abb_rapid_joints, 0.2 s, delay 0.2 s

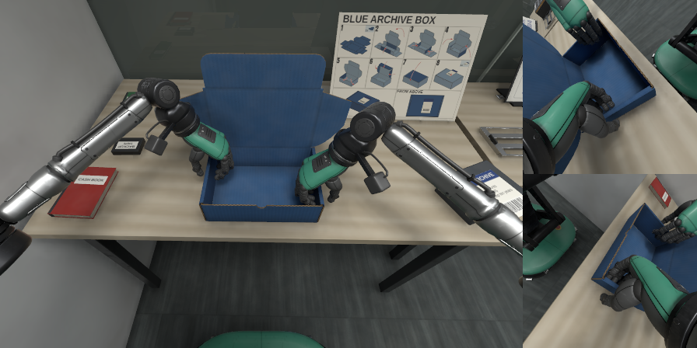R joints 41 39 -43 106 65 -88 -44, 431 -136 818, 1 -29 -96, 0 96 -29, 27, tips 15 26 125, 21 69 125, 4 68 125, -12 68 122, -27 70 109. L joints 52 33 -48 88 71 -85 -52, 502 127 825, 1 23 -97, 0 97 23, 26, tips 15 -26 124, 21 -67 125, 4 -67 125, -12 -68 122, -28 -70 109. Torso joints 247. Base. Head 0 45. Camera 133 0 1293, 62 0 -79, 0 -100 0
T_ROB_R: MoveAbsJ [40.5,39.1,-42.7,106.2,65.0,-88.3,-44.3], vmax, fine, tool0;
T_ROB_R: g_MoveTo 27.0;
T_ROB_R: Set_thumb [15.0,26.2,124.7];
T_ROB_R: Set_index [20.6,68.6,125.1];
T_ROB_R: Set_middle [4.1,67.9,125.4];
T_ROB_R: Set_ring [-12.5,68.2,121.6];
T_ROB_R: Set_little [-27.4,69.9,109.1];
T_ROB_L: MoveAbsJ [52.5,33.3,-47.8,87.9,71.5,-84.9,-52.3], vmax, fine, tool0;
T_ROB_L: g_MoveTo 26.5;
T_ROB_L: Set_thumb [15.3,-25.8,124.4];
T_ROB_L: Set_index [20.6,-67.0,125.1];
T_ROB_L: Set_middle [4.2,-67.5,125.0];
T_ROB_L: Set_ring [-12.2,-67.7,122.0];
T_ROB_L: Set_little [-27.6,-70.0,108.9];
Set_torso [247.4];
Set_base [0.0,0.0,0.0];
Set_head [0.0,44.9];

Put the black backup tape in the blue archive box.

T_ROB_R: MoveAbsJ [44.2,39.5,-40.3,110.1,68.6,-94.1,-40.5], vmax, fine, tool0;
T_ROB_R: g_MoveTo 26.5;
T_ROB_R: Set_thumb [15.1,26.4,124.8];
T_ROB_R: Set_index [20.6,68.4,125.1];
T_ROB_R: Set_middle [4.1,68.4,125.2];
T_ROB_R: Set_ring [-12.5,68.6,121.6];
T_ROB_R: Set_little [-27.4,69.7,109.1];
T_ROB_L: MoveAbsJ [48.5,42.6,-40.4,99.5,71.8,-83.2,-36.8], vmax, fine, tool0;
T_ROB_L: g_MoveTo 26.2;
T_ROB_L: Set_thumb [15.5,-25.8,124.5];
T_ROB_L: Set_index [20.6,-66.8,124.6];
T_ROB_L: Set_middle [4.3,-66.7,124.5];
T_ROB_L: Set_ring [-12.1,-67.6,122.0];
T_ROB_L: Set_little [-28.0,-69.3,109.1];
Set_base [0.0,-0.1,0.0];
Set_head [0.2,44.9];
